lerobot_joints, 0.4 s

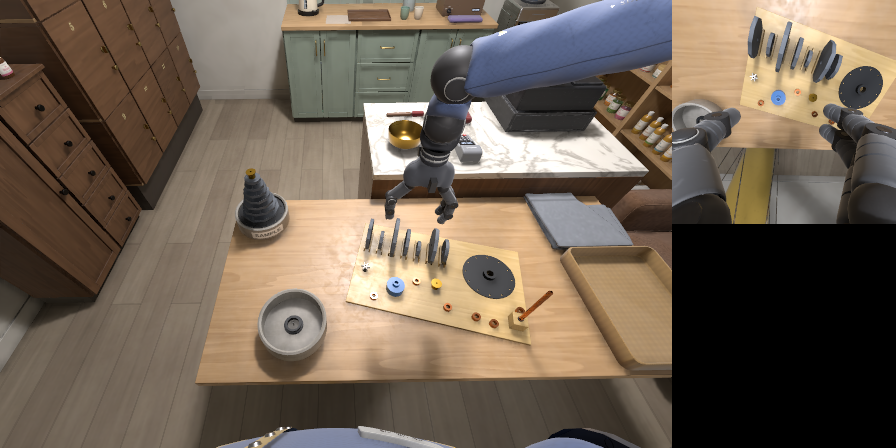R joints 112 39 -125 118 -64 5 -104, 668 -215 1133, 0 0 -100, -1 -100 0, 109, tips 0 -70 177, 15 62 178, -15 61 178. Torso joints 918. Base. Head 0 50. Camera 135 -7 1729, 64 0 -77, 0 -100 0
{"j1.pos": 112.3, "j2.pos": 38.7, "j3.pos": -125.1, "j4.pos": 118.2, "j5.pos": -64.2, "j6.pos": 5.2, "j7.pos": -103.9, "grip.pos": 72, "thumb_x.pos": 0.0, "thumb_y.pos": -70.1, "thumb_z.pos": 176.9, "index_x.pos": 15.2, "index_y.pos": 61.5, "index_z.pos": 178.2, "middle_x.pos": -15.2, "middle_y.pos": 61.4, "middle_z.pos": 178.2, "t1.pos": 917.5, "forward.pos": 0.0, "left.pos": 0.0, "turn_left.pos": 0.0, "pan.pos": 0.1, "tilt.pos": 49.9}

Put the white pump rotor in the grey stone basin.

{"j1.pos": 108.6, "j2.pos": 32.6, "j3.pos": -124.3, "j4.pos": 114.9, "j5.pos": -62.0, "j6.pos": 4.1, "j7.pos": -109.2, "grip.pos": 52, "thumb_x.pos": 0.0, "thumb_y.pos": -56.2, "thumb_z.pos": 176.9, "index_x.pos": 15.2, "index_y.pos": 42.6, "index_z.pos": 178.2, "middle_x.pos": -15.2, "middle_y.pos": 42.6, "middle_z.pos": 178.2, "t1.pos": 918.4, "forward.pos": 0.0, "left.pos": 0.0, "turn_left.pos": 0.0, "pan.pos": 0.1, "tilt.pos": 49.9}
